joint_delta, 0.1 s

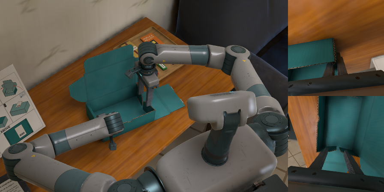R joints 73 30 -77 98 -104 96 -22, 608 -129 88, 0 0 -100, 100 -3 0, 60. L joints 67 31 -95 120 28 -87 92, 604 100 28, 59 1 -81, 2 100 2, 9. Torso joints 696. Base. Camera -324 468 1420, 54 -34 -77, -49 -87 5

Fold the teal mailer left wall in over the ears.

R513502502527511511484460 L501497494494502493495491 B500500500
